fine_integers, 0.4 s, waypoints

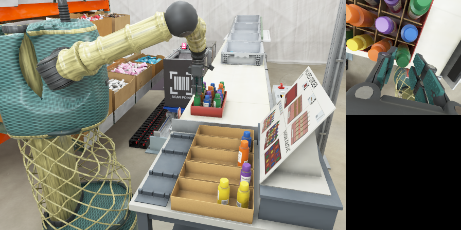R 651 143 141, 0 0 -100, -27 -96 0, 36. Base. Camera 522 -1269 631, -1 91 -41, 100 0 -2
65149,14344,14102,-31120,4238,24,3638,0,0,0

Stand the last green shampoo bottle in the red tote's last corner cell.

62837,15038,21482,-31085,4238,5,7425,0,6,-2
